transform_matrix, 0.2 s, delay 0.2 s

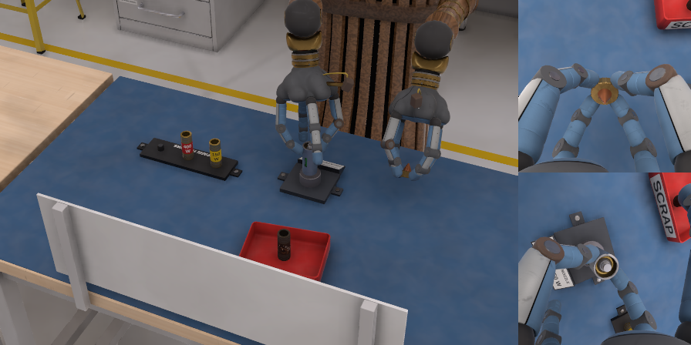R 640 -7 111, 41 16 -90, 38 -92 0, 26, tips 0 -23 177, 115 0 177, 0 23 177, -117 0 177. L 675 213 116, 63 -3 -77, 52 -72 46, 27, tips 0 24 178, 24 1 178, 0 -23 177, -23 0 178. Camera 2093 344 1307, -73 -24 -65, -29 96 -3
right matrix: 0.831 0.381 0.406 0.640 0.344 -0.924 0.164 -0.007 0.438 0.003 -0.899 0.111; gripper: 0.026; thumb: 0.000 -0.023 0.177; index: 0.115 0.000 0.177; middle: 0.000 0.023 0.177; ring: -0.117 0.000 0.177
left matrix: 0.575 0.519 0.633 0.675 0.690 -0.723 -0.033 0.213 0.440 0.456 -0.774 0.116; gripper: 0.027; thumb: 0.000 0.024 0.178; index: 0.024 0.001 0.178; middle: 0.000 -0.023 0.177; ring: -0.023 0.000 0.178

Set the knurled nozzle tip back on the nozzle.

right matrix: 0.830 0.382 0.406 0.640 0.345 -0.924 0.164 -0.007 0.437 0.004 -0.899 0.108; gripper: 0.011; thumb: -0.001 0.007 0.156; middle: 0.002 -0.018 0.147; ring: -0.116 0.000 0.177
left matrix: 0.575 0.519 0.633 0.675 0.690 -0.723 -0.033 0.213 0.441 0.456 -0.773 0.116; gripper: 0.013; thumb: -0.001 -0.008 0.156; index: -0.019 0.004 0.147; middle: 0.000 0.016 0.149; ring: 0.021 0.003 0.144
